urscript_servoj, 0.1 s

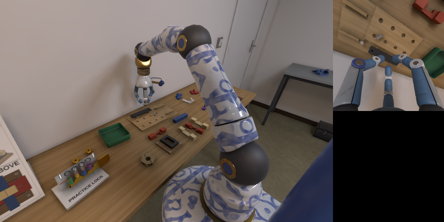R joints 12 42 7 70 -5 69 -98, 616 -77 102, -2 0 -100, -5 100 0, 22, tips 0 -19 146, 16 10 147, -17 10 147. Torso joints 516. Base. Camera -22 335 529, 63 -56 -54, -64 -77 5
servoj([0.2026, 0.7327, 0.1149, 1.2302, -0.0861, 1.1987, -1.7082])
rq_move(215)
set_thumb([0.000, -0.019, 0.146])
set_index([0.016, 0.010, 0.147])
set_middle([-0.017, 0.010, 0.147])
set_torso([0.516])
set_base([0.000, 0.000, 0.0000])

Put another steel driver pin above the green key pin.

servoj([0.2706, 0.8124, 0.1087, 1.1294, -0.0919, 1.2126, -1.7855])
set_index([0.016, 0.009, 0.147])
